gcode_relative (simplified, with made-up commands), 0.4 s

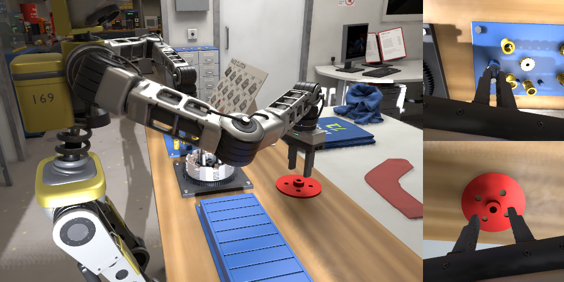R 529 -274 57, 0 0 -100, -13 99 0, 46. L 341 93 60, 0 0 -100, 38 93 0, 10. Base. Camera -13 -915 468, 37 85 -37, 91 -41 -2

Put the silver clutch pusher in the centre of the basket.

T2 G91 G1 X-1.0 Y-28.0 Z46.0 A0.2 B0.3 C1.6 S0.0
